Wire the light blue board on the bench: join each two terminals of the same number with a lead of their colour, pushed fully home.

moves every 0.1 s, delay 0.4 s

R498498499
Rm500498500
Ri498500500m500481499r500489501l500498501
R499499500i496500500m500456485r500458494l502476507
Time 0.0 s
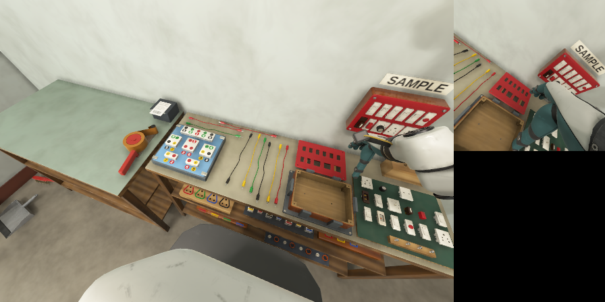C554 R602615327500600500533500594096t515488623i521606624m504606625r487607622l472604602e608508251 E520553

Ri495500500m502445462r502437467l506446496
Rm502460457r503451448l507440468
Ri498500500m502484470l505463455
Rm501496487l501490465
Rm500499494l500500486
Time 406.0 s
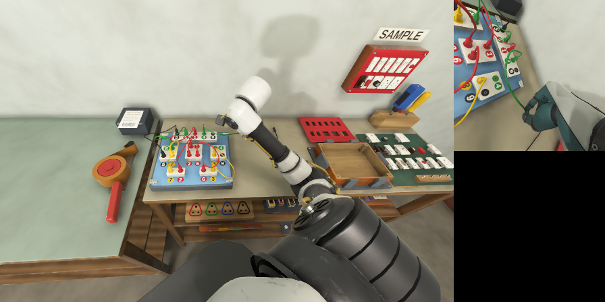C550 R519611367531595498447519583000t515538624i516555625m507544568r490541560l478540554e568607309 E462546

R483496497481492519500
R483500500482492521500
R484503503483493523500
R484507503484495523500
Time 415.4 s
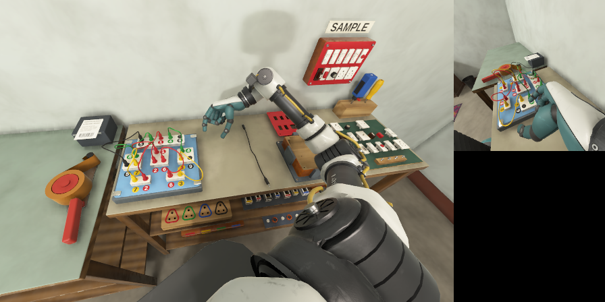C550 R494602356470570435410502544035t515512624i515581625m506543574r490540566l479539559e579588316 E462546

hold
hold
hold
hold
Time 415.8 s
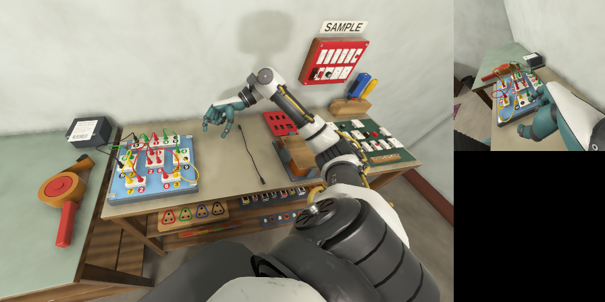C550 R495602356470570435410502544035t515512624i515581625m506543574r490540566l479539559e580587317 E462546

hold
hold
hold
hold
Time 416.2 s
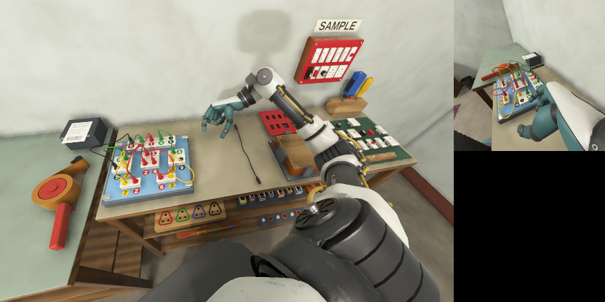C550 R494602356470570435410502544035t515512624i515581625m506543574r490540566l479539559e579588317 E462546

hold
R504502507503500500500t500508500i500493500
R509505515506499500500t500513500i500488500
R512508522513496500500t500512500i500488500
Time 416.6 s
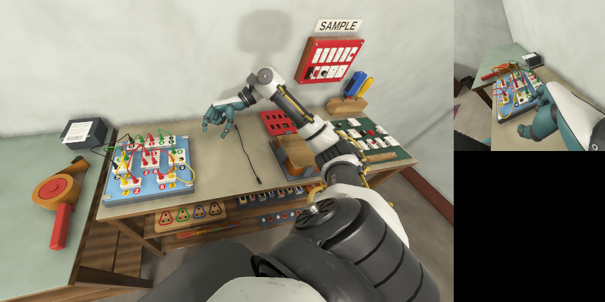C550 R494602356470570435410502544035t515512624i515581625m506543574r490540566l479539559e579588316 E462546

R513509525521494500500t500511500i500488500
R513509525525493499500t500502500i500497500
R512508522526492499500t501513496i502486496m500500499r500500499l500500499
R511508521526490499500t500504500i500496500m500500501r500500501l500500501
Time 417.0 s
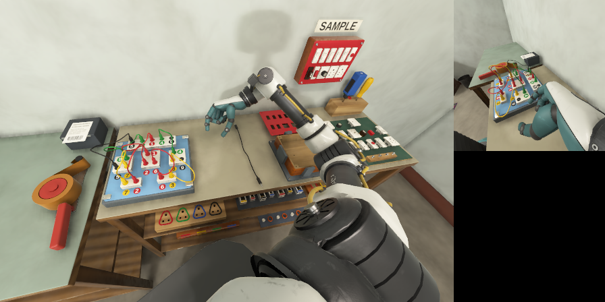C550 R496603360470573438410500543025t515519625i515575626m506543574r490540566l479539559e578588317 E462546

R512508521526490498500m500500501r500500501l500500501
R512509520526490498500t499498501i499503501
R512509519526490498500t501520493i503480492m500500498r500500498l500500498
R511509519525489497500t500501500i500499500m500501500r500499500l500500499
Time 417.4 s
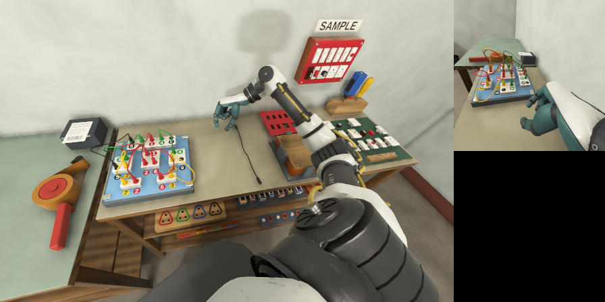C550 R501608371476589462406488532009t515529624i516563625m506543574r490540565l479539559e577588318 E462546

R512509520525489496500i499505502m500500501r500500501
R511512520525490496500m500500501r500500501
R512514520526489497500
R512516520525489496500
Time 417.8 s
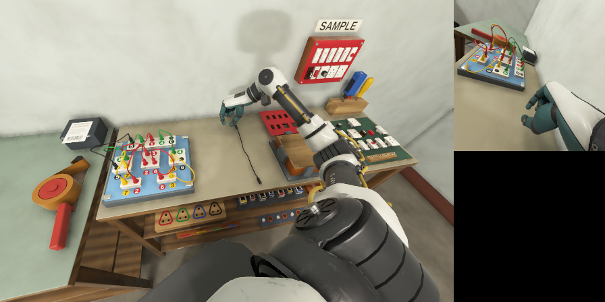C550 R507613382481598494402482512000t515536623i516556624m506543574r490540566l479539560e579588317 E462546

R513518520525489496500
R512523519523491496500
R511526518520492496500
R508524515513495498500
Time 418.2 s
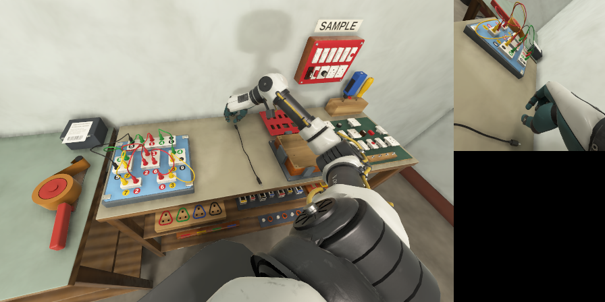C550 R512619392484595527401486490004t515533624i515561625m506544575r490540566l478539559e581588315 E462546

R505518511506498499500
R503509505
hold
hold
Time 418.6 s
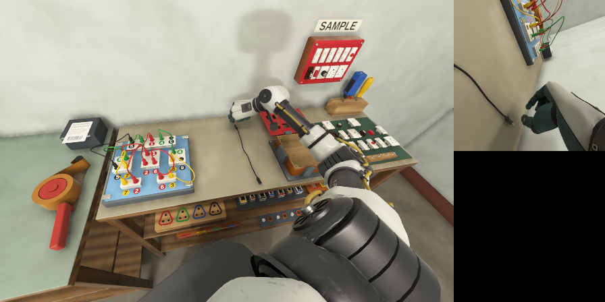C550 R517628402484583554403498474004t515533624i515561625m506544575r490540566l478539559e581591313 E462546

hold
hold
hold
hold
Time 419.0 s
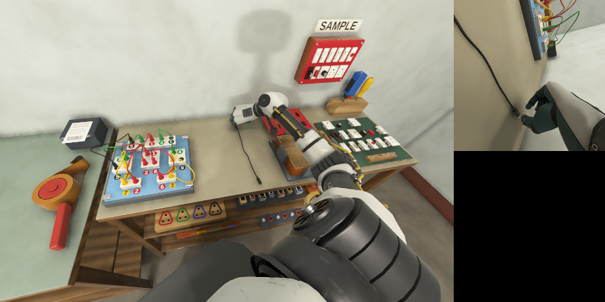C550 R518634405483580558404500472004t515533624i515561625m506544575r490540566l478539559e578594312 E462546

R501502496507500503500
R502506493513501505500
R503508491516501506500
R502507492516501507500
R501508492517501507500
R501509493516501506500t500501500i500499500
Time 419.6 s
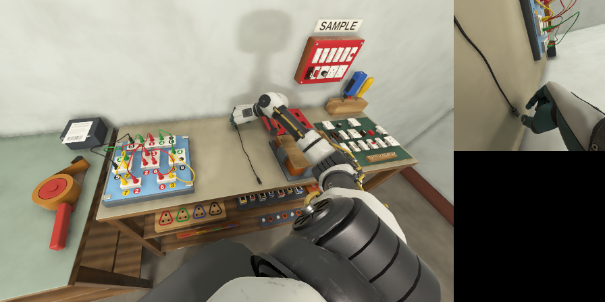C550 R518634405482578560404499472004t515533624i515561625m506544575r490540566l478539559e580594311 E462546

R501509495510501504500t500505499i501495499m500500498r500500498l501500499
R500509498t500504500i501497500m499500500r499500500l501500501
R499506499t500504499i500497499m500500499r500500499l501500500
R498503499t500500501i500500501m500500501r500500501l500500501
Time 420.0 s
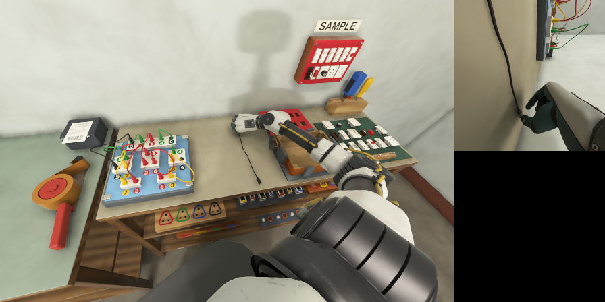C550 R519638403477560577404496473004t515533624i515561625m506544575r490540566l478539559e590590305 E462546

R498500502t500502499i500497499m500500499r500500499l500500499
R498500504t501503499m500500497r500500498l500500498
R498500503t501502499r500500497
Rt501503499i501497499m500500497r500500497l500500498
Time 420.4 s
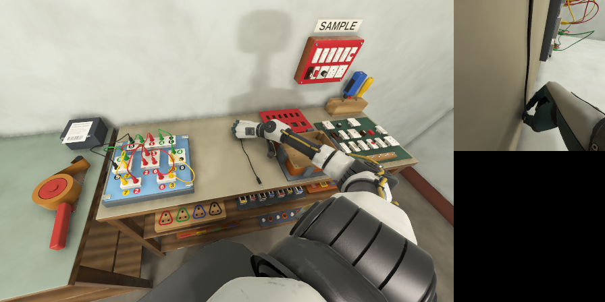C550 R520641402475552582404495474000t515537624i516557625m506544574r490540566l479539559e591591303 E462546

Ri501496499m500500497l500501498
Rt501504499m500500497r500501498l500501498
Rr500501498l500501498
Rr500501498
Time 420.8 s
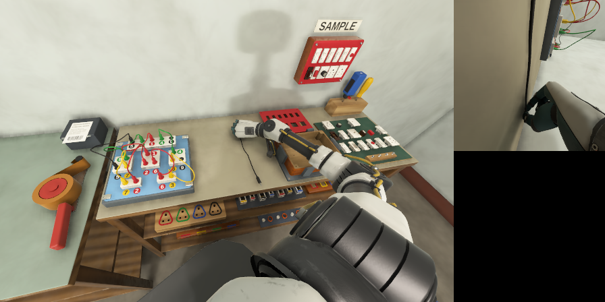C550 R519642403475552582404495474000t514538623i516556625m506544571r490540564l479539558e589593303 E462546

R499499500499500499500m500500499
R499498500497500498500
R499495501491500497500
R499490501486500496500
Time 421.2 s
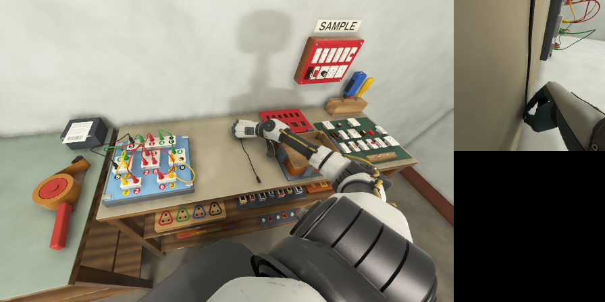C550 R519642404475552582404495474000t515538623i516555625m506544568r490541561l478540555e589593303 E462546

R499485501486500496500t501503500i500497500
R500482500491501497500
R500486499496501499500
Rt500504499i500496499m500500501
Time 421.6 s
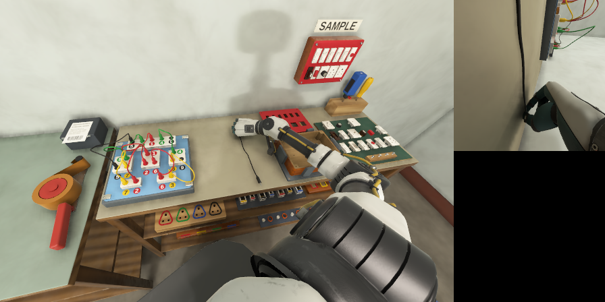C550 R519641404477559577404496474000t515538623i517555625m506544567r490541560l478540554e588593304 E462546

hold
R499498499500500500500
hold
hold
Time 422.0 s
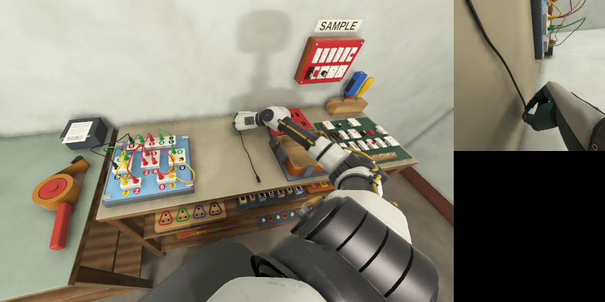C550 R519636404479569570403496475000t515538624i516555626m506544567r490541560l478540554e587591307 E462546

hold
R493492496501499500500
R486485492502498501500
R479478489504497502500
R475474486506495503500
